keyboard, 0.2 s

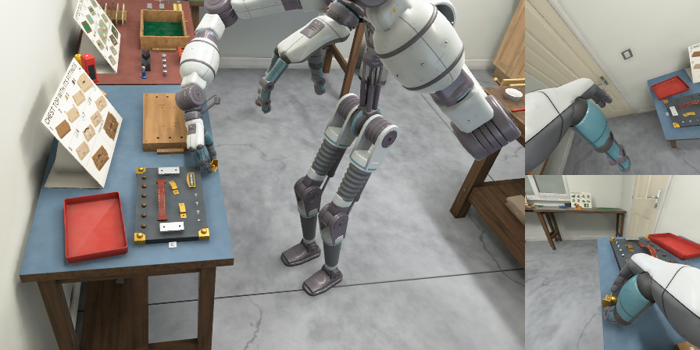R -81 1084 1340, 46 87 -15, -24 -3 -97, 22, tips 22 28 153, 23 86 155, 9 54 93. L 112 490 859, 0 100 0, 86 0 51, 119, tips 21 14 152, 30 -130 154, 6 -130 154. Base. Camera 1906, 6 64 77, 99 -10 0

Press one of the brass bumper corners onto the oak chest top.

R> x7 thumb 0 1 0 index 1 -3 0
